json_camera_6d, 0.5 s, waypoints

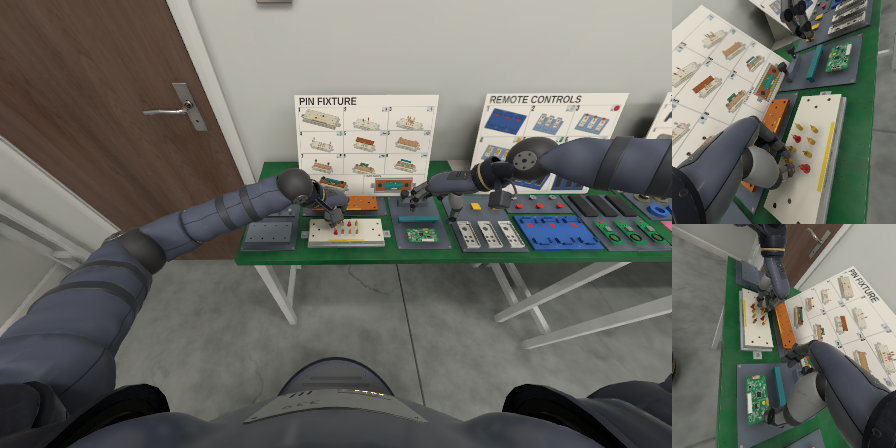R 243 -29 569, 0 61 79, -83 -45 35, 74, tips 15 2 125, 23 91 125, 7 91 125, -10 40 66, -22 39 59. L 1 -7 647, 0 62 79, -70 57 -44, 1, tips 15 -34 124, 16 -56 126, 7 -45 62, -10 -42 56, -22 -42 51. Base. Head 0 52. Camera 1347, 0 -62 -79
{"right": {"position": [0.243, -0.029, 0.569], "rotation": [-0.564, 0.651, -0.508, -0.826, -0.445, 0.346], "gripper": 0.074, "thumb": [0.015, 0.002, 0.125], "index": [0.023, 0.091, 0.125], "middle": [0.007, 0.091, 0.125], "ring": [-0.010, 0.040, 0.066], "little": [-0.022, 0.039, 0.059]}, "left": {"position": [0.001, -0.007, 0.647], "rotation": [0.717, 0.548, -0.431, -0.697, 0.565, -0.440], "gripper": 0.001, "thumb": [0.015, -0.034, 0.124], "index": [0.016, -0.056, 0.126], "middle": [0.007, -0.045, 0.062], "ring": [-0.010, -0.042, 0.056], "little": [-0.022, -0.042, 0.051]}, "base": [0.000, 0.000, 0.000], "head": [0.000, 0.908]}

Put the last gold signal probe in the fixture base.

{"right": {"position": [0.242, -0.029, 0.568], "rotation": [-0.564, 0.651, -0.508, -0.826, -0.445, 0.346], "gripper": 0.074, "thumb": [0.015, 0.002, 0.124], "index": [0.023, 0.091, 0.125], "middle": [0.007, 0.091, 0.125], "ring": [-0.010, 0.040, 0.066], "little": [-0.021, 0.039, 0.059]}, "left": {"position": [0.001, -0.008, 0.645], "rotation": [0.717, 0.548, -0.431, -0.697, 0.565, -0.441], "gripper": 0.006, "thumb": [0.016, -0.033, 0.124], "index": [0.015, -0.060, 0.126], "middle": [0.007, -0.045, 0.062], "ring": [-0.010, -0.041, 0.056], "little": [-0.021, -0.041, 0.052]}, "base": [0.000, 0.000, 0.000], "head": [-0.002, 0.908]}
